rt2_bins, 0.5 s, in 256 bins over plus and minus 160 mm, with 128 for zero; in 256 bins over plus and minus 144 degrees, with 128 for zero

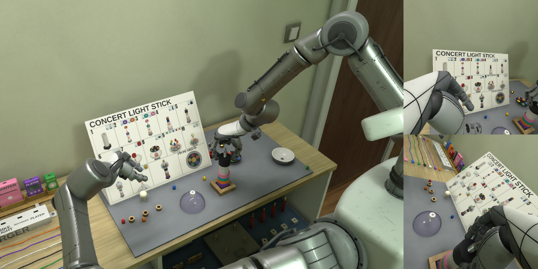R 605 0 157, 0 0 -100, 81 59 0, 40, tips 14 22 133, 26 77 135, 6 78 135, -11 44 66. L 609 322 246, -11 -69 -71, -99 16 0, 13, tips 15 -30 134, 16 -71 135, 7 -47 80, -11 -43 71. Base. Camera -137 686 986, 64 -50 -59, -60 -80 3

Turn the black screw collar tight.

0 128 127 128 128 128 138 131 128 125 128 128 133 128 128 131 128 128 127 131 128 128 128 128 128 128 224 128 128 128 128 128 128 128 128 128 128 128 128 128 128 128
